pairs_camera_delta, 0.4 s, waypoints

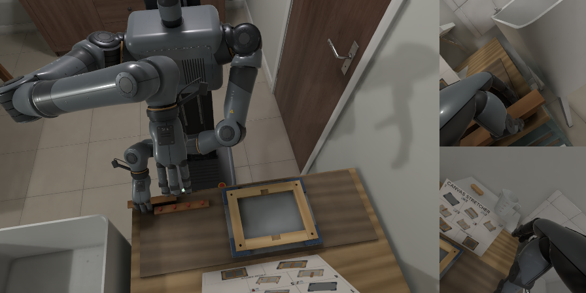R -90 50 646, 3 52 85, 10 85 -52, 96, tips 17 -13 122, 29 106 123, 6 107 125, -18 107 121. L -307 222 1089, -4 54 84, -14 -84 53, 25, tips 17 -25 123, 25 -66 125, 6 -66 124, -14 -66 121. Base. Camera 1065, -3 -52 -85

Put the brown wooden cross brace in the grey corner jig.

R: position x=+0 y=+0 z=+0 | L: position x=-1 y=-16 z=-26 grip=-16 thumb thumb_x=+4 thumb_y=-38 thumb_z=-15 index index_x=-2 index_y=+21 index_z=-8 middle middle_x=+0 middle_y=+11 middle_z=-4 ring ring_x=+0 ring_y=+6 ring_z=-2 | base forward=+0 left=+0 turn_left=+0.0
